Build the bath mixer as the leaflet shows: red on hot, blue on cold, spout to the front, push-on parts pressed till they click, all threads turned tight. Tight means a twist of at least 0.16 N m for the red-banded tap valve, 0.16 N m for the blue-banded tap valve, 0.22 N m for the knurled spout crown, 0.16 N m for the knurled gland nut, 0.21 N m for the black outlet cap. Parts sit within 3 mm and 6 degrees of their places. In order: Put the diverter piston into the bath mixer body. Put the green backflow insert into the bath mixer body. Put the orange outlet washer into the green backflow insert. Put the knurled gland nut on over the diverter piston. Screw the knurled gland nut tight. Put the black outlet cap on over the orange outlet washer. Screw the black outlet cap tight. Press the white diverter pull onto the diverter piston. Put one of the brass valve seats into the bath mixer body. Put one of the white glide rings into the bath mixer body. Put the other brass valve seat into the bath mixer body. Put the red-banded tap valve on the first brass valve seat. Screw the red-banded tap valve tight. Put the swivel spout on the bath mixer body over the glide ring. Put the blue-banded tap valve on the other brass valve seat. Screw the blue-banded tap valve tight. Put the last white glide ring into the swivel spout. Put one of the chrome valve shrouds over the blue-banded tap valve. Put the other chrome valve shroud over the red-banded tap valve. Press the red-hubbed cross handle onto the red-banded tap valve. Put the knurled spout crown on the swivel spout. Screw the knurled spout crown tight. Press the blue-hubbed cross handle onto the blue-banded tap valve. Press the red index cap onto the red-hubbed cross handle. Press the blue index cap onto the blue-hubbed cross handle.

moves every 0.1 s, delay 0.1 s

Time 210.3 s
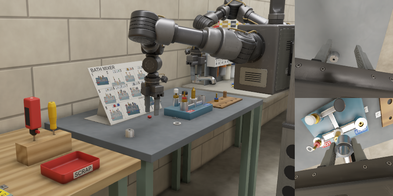C512 R567566694500600500573500568038e618471723 L507589609500600501556500417056e498495554

R493507488499489500500e490502489
R498510495
R500507500500499500500
hold
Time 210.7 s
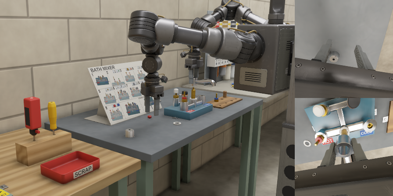C512 R564570690500600500563500578038e613472718 L507589609500600501556501417056e498495554

R501498501500500500500
hold
R500498499
R501500499500497500500
